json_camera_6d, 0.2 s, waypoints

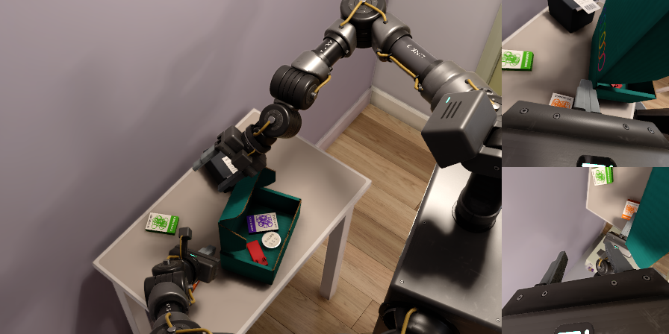R -90 20 1521, -74 56 37, 67 60 43, 70. L -99 204 1653, 35 -20 91, 91 29 -29, 0. Base. Camera 1558, -1 -57 -82
{"right": {"position": [-0.090, 0.020, 1.521], "rotation": [-0.019, -0.570, 0.821, 0.673, 0.600, 0.432], "gripper": 0.070}, "left": {"position": [-0.099, 0.204, 1.653], "rotation": [0.207, -0.937, -0.281, 0.913, 0.288, -0.290], "gripper": 0.000}, "base": [0.000, 0.000, 0.000]}

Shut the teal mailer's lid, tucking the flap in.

{"right": {"position": [-0.092, 0.026, 1.516], "rotation": [0.006, -0.574, 0.819, 0.679, 0.603, 0.418], "gripper": 0.070}, "left": {"position": [-0.099, 0.204, 1.654], "rotation": [0.207, -0.938, -0.279, 0.913, 0.288, -0.288], "gripper": 0.000}, "base": [0.000, 0.000, 0.000]}
